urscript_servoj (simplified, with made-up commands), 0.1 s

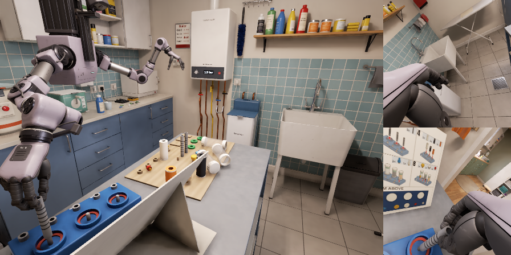R joints 18 62 53 24 -68 61, 359 -866 175, -1 -2 -100, 6 -100 2, 9, tips 15 35 124, 22 60 125, 5 58 125, -12 43 56, -28 40 51. L joints 57 26 95 27 -115 2, 592 425 424, 0 0 -100, -100 0 0, 96, tips 15 12 123, 26 -105 124, 5 -106 125, -16 -106 122, -40 -102 103. Torso joints 795. Base. Camera 717 -1247 496, 1 94 -33, 100 0 1
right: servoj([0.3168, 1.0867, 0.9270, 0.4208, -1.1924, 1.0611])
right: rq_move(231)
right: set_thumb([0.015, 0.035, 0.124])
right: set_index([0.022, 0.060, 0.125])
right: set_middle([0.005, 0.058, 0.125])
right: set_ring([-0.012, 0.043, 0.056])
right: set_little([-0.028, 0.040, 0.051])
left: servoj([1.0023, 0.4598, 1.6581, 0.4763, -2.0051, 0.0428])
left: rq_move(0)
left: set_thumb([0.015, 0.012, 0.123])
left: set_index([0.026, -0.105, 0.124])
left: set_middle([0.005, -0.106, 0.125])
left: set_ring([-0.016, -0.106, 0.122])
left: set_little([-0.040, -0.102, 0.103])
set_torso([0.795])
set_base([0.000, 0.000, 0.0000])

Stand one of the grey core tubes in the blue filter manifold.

right: servoj([0.3174, 1.0784, 0.9175, 0.4122, -1.1805, 1.0632])
right: rq_move(255)
right: set_thumb([0.017, 0.049, 0.119])
right: set_index([0.021, 0.053, 0.123])
right: set_middle([0.005, 0.051, 0.122])
right: set_little([-0.027, 0.040, 0.051])
